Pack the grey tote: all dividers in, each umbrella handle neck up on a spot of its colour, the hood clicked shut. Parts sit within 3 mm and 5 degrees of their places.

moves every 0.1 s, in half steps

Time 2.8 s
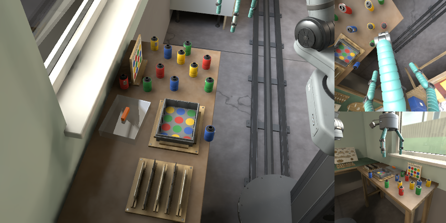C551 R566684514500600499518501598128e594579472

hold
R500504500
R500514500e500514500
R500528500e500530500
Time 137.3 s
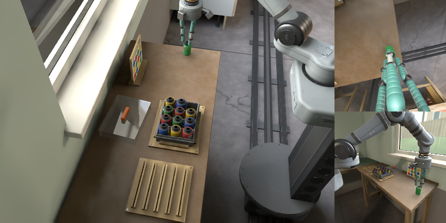C551 R527740553500600500467500594028e568634524

R502510500500500500482
R500502498
R500500498
hold
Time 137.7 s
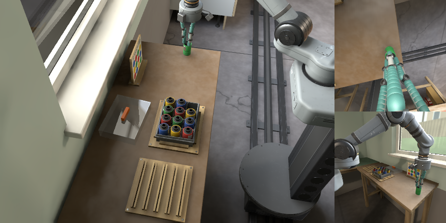C551 R527741553500600500467500594018e567634524

hold
hold
R500496500
R500476500
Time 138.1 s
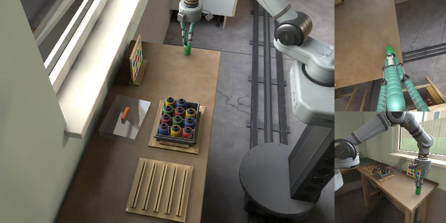C551 R527741553500600500467500594018e568634524

R500450500
R502422500
R501408494
R500412474
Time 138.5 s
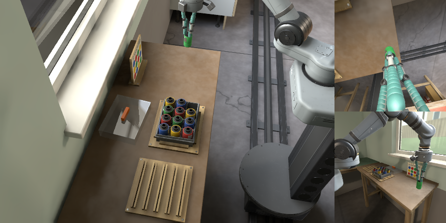C551 R527725552499600500467500594018e572627521

R499430446
R501458420
R501484401
R501498396
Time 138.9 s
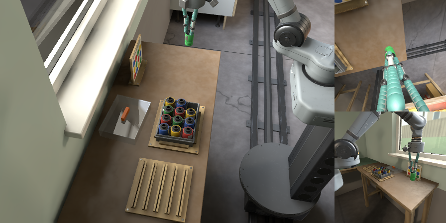C551 R528715536499600501467499594018e575618509

R501500396
R501500396
R503500395
R503500395
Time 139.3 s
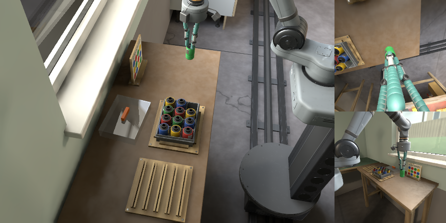C551 R528715513500600501467499594018e577612495

R501500396e506488451
R501500396
R503500397
R501500396
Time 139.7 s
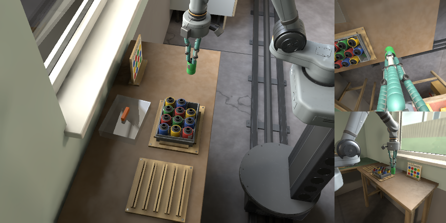C551 R528715491500600501467499594018e578610484

R501500396
R501500396
R501502398498500500500
R501512403
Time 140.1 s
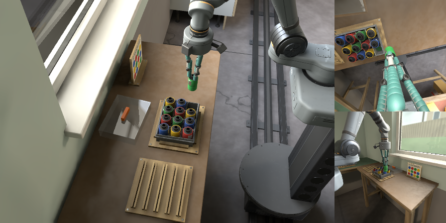C551 R529715468500600501467499594018e578609471

R501526418
R499538450
R501542484
R500526500
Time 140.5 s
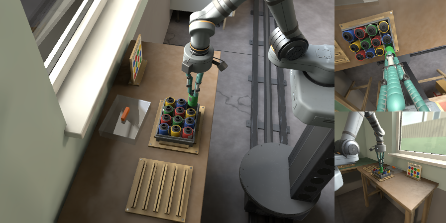C551 R529722456500600501467499594018e573611464

hold
R500500500
hold
R500502502
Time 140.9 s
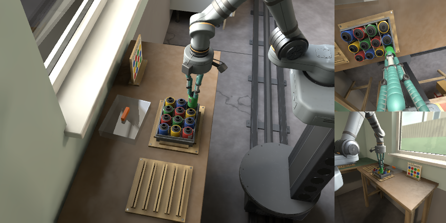C551 R529724456500600500467500594018e573611464

R500510502
R502522502
R500538500
R500548500
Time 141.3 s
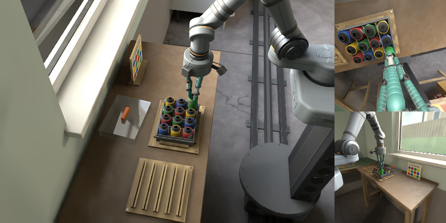C551 R529727456500600500467500594018e570613464

R500548500
R500540500
R500524500
R500510500500500500510
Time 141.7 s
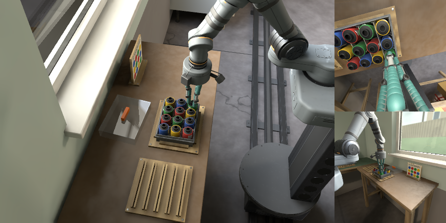C551 R529737456500600500467500594018e565616463

R500504500500500500506
hold
hold
hold
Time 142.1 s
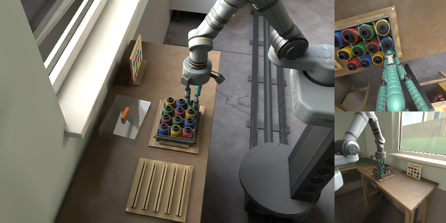C551 R529738456500600500467500594024e564617463

hold
R500478500
R492456499500502500500
R459458494498518504500
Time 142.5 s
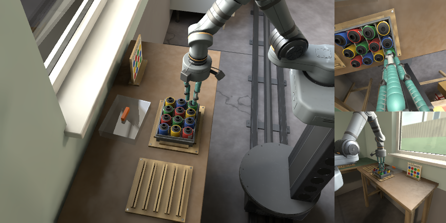C551 R527732456499600500469500595024e567615463

R425474489499534506500
R404492487499544506500
R400502485497550508500
R400504487495552511500
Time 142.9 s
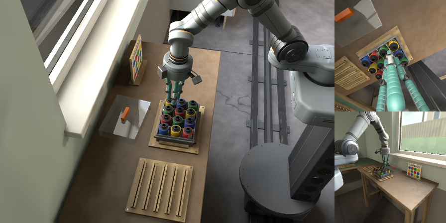C551 R507730453494600499503501600024e560620461

R398502487495552512514
R398504485495552512500
R398504485493552513500
R398504485491552511500
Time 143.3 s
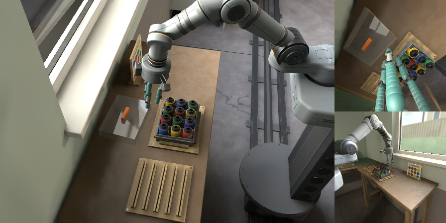C551 R485731450487599499541507591038e549630458

R398504487491552511500
R404508487491548511500
R411512488491544511500
R433522492495530509500
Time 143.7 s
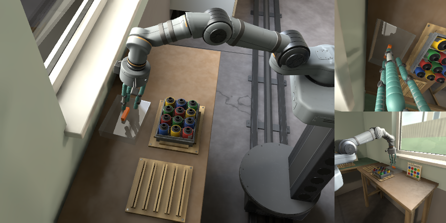C551 R466733447481598498569515571038e539648455

R455532494499512506500
R476526496
hold
R496500500
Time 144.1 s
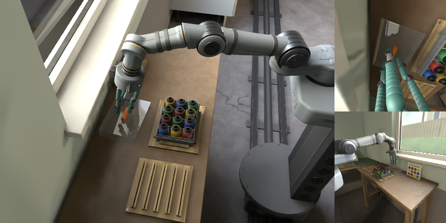C551 R462737446479598498571516569038e535659454

hold
hold
R498510500
R498524502
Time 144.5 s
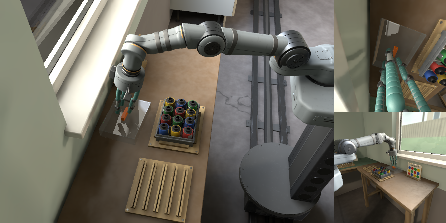C551 R462739446479598498571516569038e535659454

R498532502
R500530502
R500520500
R500510498500500500462
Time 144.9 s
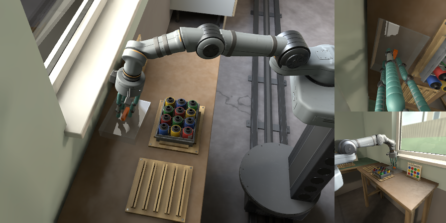C551 R462744447479598498571516569038e535662454

R500502498
R502502498
hold
R502500500
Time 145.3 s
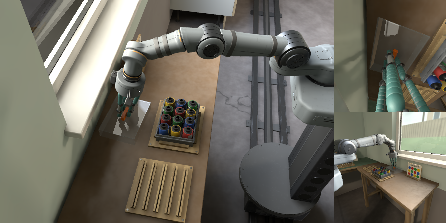C551 R462744447479598498571516569027e535661454

hold
hold
hold
hold
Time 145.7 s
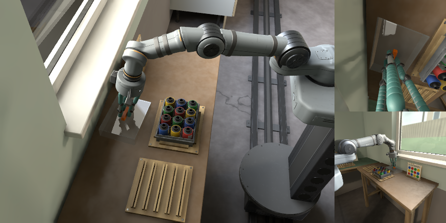C551 R462744447479598498571516569025e535661454

R502486500500500500500
R506464499500500498500
R508434499498500498500
R512414499498500496500
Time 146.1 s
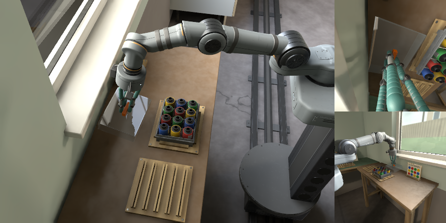C551 R463737446481598497571516569023e536657454

R524404498499500494500
R538408495499500494500
R554432493497498494500
R572462494497496492500e547406512
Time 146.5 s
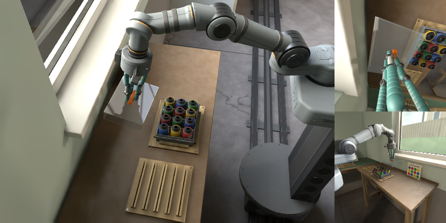C551 R473718445485599496571513569023e541643455

R584482494499494492500e551414513
R592492494499494490500
R600498491497494488500
R602502491497492488500
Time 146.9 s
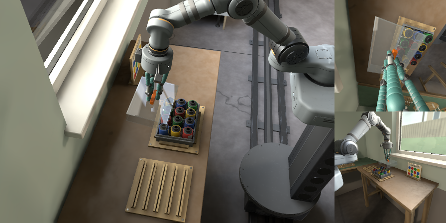C551 R493716444491599494568510573023e553626457

R600504493497492488500
R598506493499492488500
R584512494499494490500
R554524495
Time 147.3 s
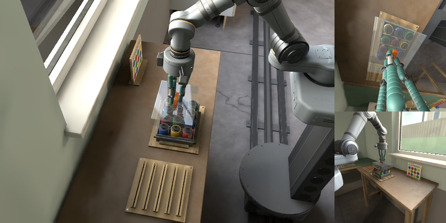C551 R512718442497600493565508576023e564616458

R524530498
hold
R500504500500500498500
hold
